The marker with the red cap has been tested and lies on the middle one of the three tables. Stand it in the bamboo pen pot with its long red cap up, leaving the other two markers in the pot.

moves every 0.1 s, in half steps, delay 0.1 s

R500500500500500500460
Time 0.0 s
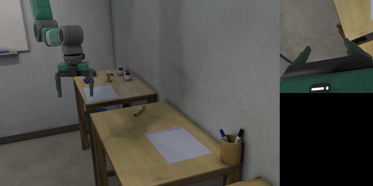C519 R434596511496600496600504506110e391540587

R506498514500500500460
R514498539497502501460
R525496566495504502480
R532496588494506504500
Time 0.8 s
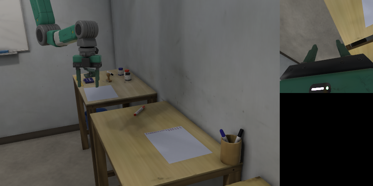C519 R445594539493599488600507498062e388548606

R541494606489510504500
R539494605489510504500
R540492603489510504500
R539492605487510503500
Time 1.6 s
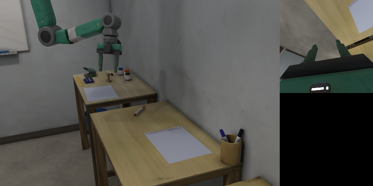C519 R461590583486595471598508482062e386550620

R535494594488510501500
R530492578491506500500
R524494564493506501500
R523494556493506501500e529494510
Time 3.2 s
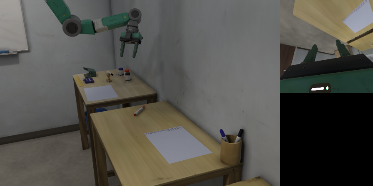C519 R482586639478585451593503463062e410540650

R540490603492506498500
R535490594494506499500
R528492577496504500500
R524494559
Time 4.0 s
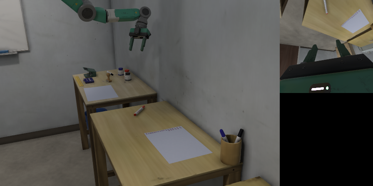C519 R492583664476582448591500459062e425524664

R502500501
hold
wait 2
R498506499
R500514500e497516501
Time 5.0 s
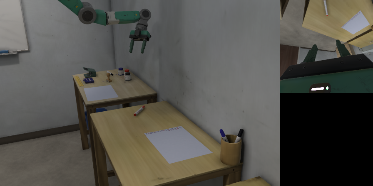C519 R492589664476582448591500459062e425530664

R500554500e500544500
R500554500e501544498
R500550500e501546498
R500546500e498546499
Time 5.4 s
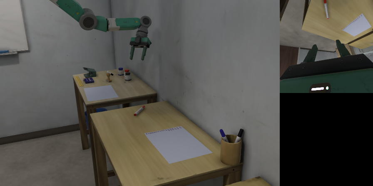C519 R492600664476582448591500459062e426539664

R500546500e498546499
R500546500e498544499
R500542500e498546499
R500542500e497546501
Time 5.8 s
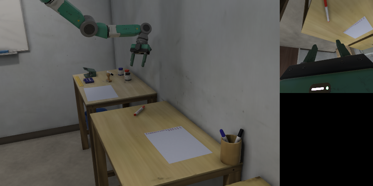C519 R492609664476582448591500459062e426549664

R500546500e500546500
R500544500e500544500
R500546500e500544500
R500544500e498544499
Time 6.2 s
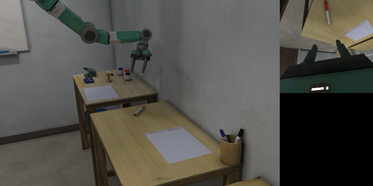C519 R492618664476582448591500459062e426558664

R500544500e500544500
R500542500e500546500
R500544500e500544500
R500544500e500544500
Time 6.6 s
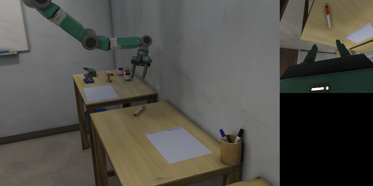C519 R492627664476582448591500459062e426567664

R500546500e500544500
R500542500e500544500
R500542500e500544500
R500542500e500544500
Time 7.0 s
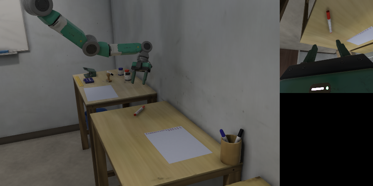C519 R492637664476582448591500459062e426576664

R500544500e500544500
R500544500e500544500
R500542500e500544500
R500542500e497546501
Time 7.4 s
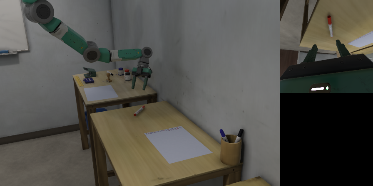C519 R492646664476582448591500459062e426585664

R500538500e497546501
R500532500e497544501
R500522500e497532501
R502514501e500516500
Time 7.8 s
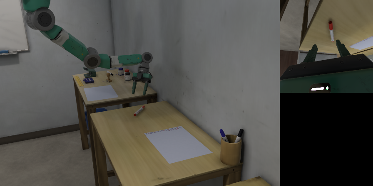C519 R492653664476582448591500459062e425594664

R502506501e500504500
hold
hold
R507520486500500500480
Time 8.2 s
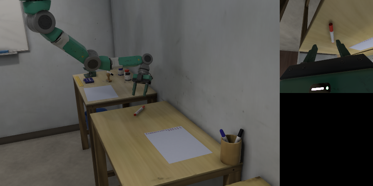C519 R492654664476582448591500459062e425595664

R517540471
R518560460
R514568462
R508562475
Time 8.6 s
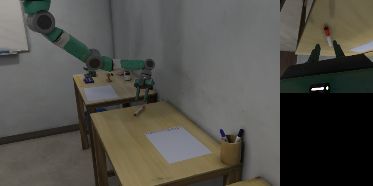C519 R495665657476582448591501459042e431592661

R505546487
R502530496501498498500
R501518498
hold
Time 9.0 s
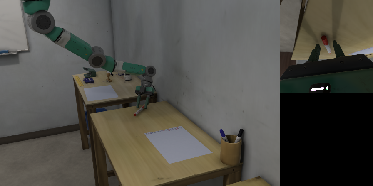C519 R495672655477582447592500460042e435589659

R502502501
hold
hold
R500500500500500500460
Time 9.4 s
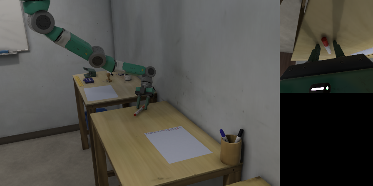C519 R495672656477582448592500460042e435589659

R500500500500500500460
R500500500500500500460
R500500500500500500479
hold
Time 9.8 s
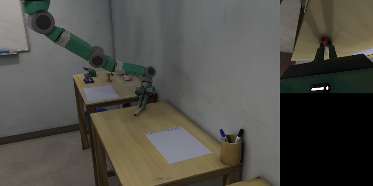C519 R495672656477582448592500460014e435589659

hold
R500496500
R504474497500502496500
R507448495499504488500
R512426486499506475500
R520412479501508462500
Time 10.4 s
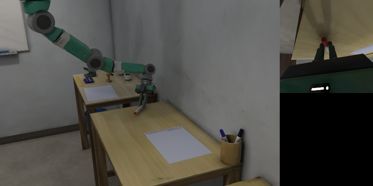C519 R497665655481583448591495458016e426597659

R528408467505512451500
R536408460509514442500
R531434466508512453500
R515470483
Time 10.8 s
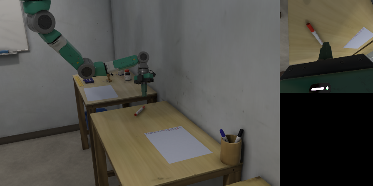C519 R503646648508588454580466450000e414607655

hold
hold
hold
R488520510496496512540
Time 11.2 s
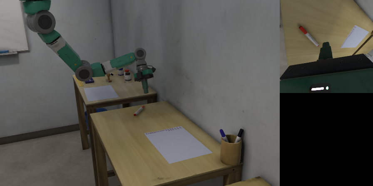C519 R504645647512588454577463448000e414607654

R477544520494492526540
R469564527493486541536
R469574527494484551500
R476578526501486547500
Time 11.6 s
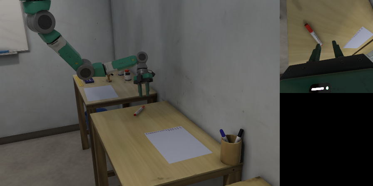C519 R499655651496587450587478455042e419603657

R482578522505490538500
R488566514504494522500
R494548508
R497530505
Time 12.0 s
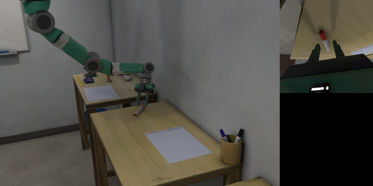C519 R496669655479584450592500461042e429595658

R499518502
hold
hold
hold
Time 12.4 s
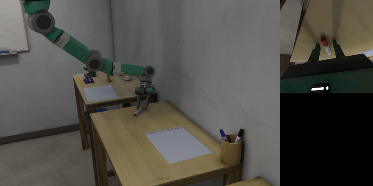C519 R495672655479585451592500461042e430594658

R500500500502500501460
R500500500500500500460
R500500500500500500466
hold
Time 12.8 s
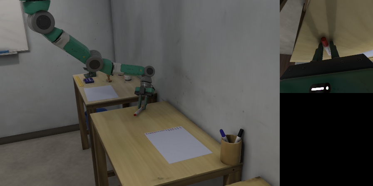C519 R495672655479585451592500461015e430594658

hold
hold
R503486499499500497500
R504462497499502493500
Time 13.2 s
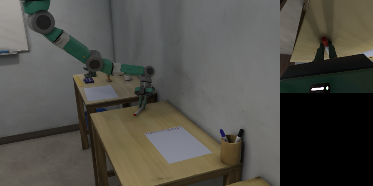C519 R495672655479585451592500461014e430594658

R510434494500506482500
R519410485500512464500
R529404479501516449500
R534406472506516440500
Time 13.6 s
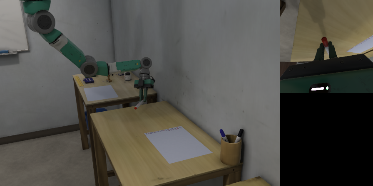C519 R499655653497588453586479454014e418604656

R540416469514516437500
R544424466520516438500e452534476
R545432464526516439500e458528477
R545436469532514442500
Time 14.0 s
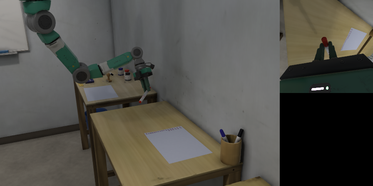C519 R508639647531588464565453440014e408611651

R546440467537512445500
R548442466542510447500
R549444464548508450500
R548446462552506455500
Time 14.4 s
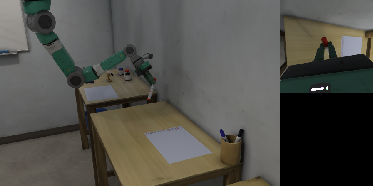C519 R517627640559579485542453422014e403615645

R550448458556504461500
R554448455559504467500
R558448451561502472500
R559450445561500477500
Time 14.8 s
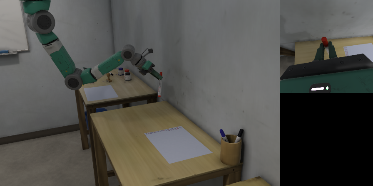C519 R528616632576563512531480407014e406615641

R555458445548498484500
R545470451529498492500
R533484465
R520492479503500499500
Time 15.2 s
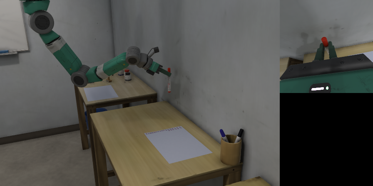C519 R537610622580553527532500405014e416610639

R508498488
hold
hold
hold
B500498500
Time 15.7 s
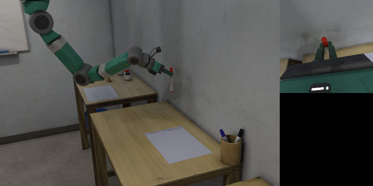C519 R538610620580553527532500405014e418609639

B500491500
B500480500
B500468500
B500458500
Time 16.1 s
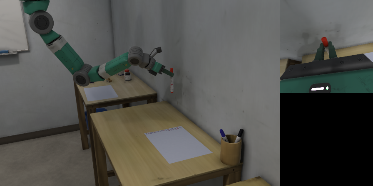C519 R540610616580553527532500405014e420609632

B501450500
B501442500
B500436500
B500432499
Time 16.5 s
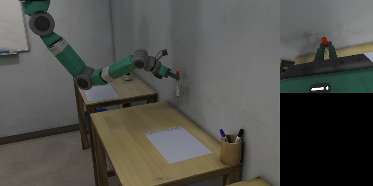C519 R547610595580553527532500405014e427609610

B501430499
B501428500
B500430500
B500432500
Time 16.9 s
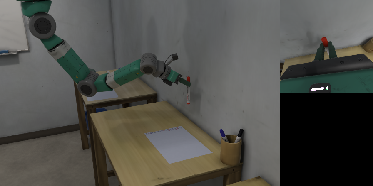C519 R557610567580553527532500405014e437609582

B501436500
B501442500
B500450500
B500458500
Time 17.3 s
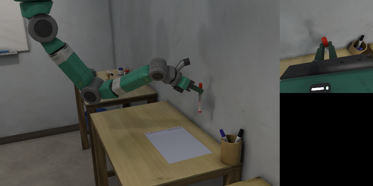C519 R565610543580553527532500405014e445609559

B500468500
B500478500
B500489500
R501500503
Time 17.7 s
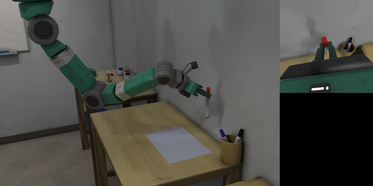C519 R568610531580553527532500405014e448609550

hold
hold
hold
hold
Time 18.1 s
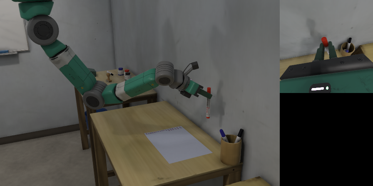C519 R569610531580553527532500405014e448609550

R514500480504498504500
R532500458509498509500
R551498434510496512500
R557502423510496516500
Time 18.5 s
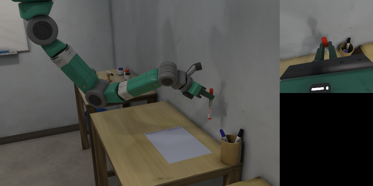C519 R573610526578555530533505406014e457603547

R560502416510496516500
R560502416509498513500
R556512421506498510500
R549526424503500508500
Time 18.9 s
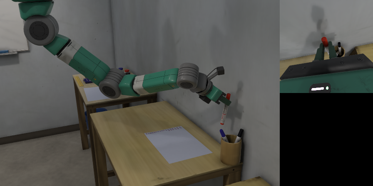C519 R585611509571560537535515407014e474587533

R532544445502500505500
R514560467
R499570488
R493570501
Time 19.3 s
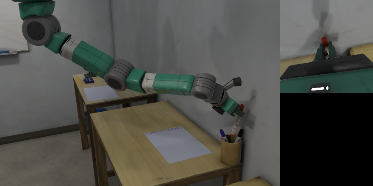C519 R591621499569562538535518408014e477580522

R489570508
R487566509
R487562509
R487558507
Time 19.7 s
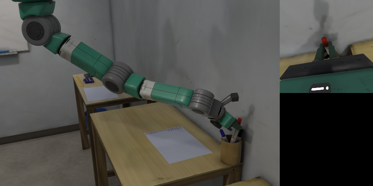C519 R589634500569562538535517408014e475584522

R490550506
R491542504
R494530504
R496518503
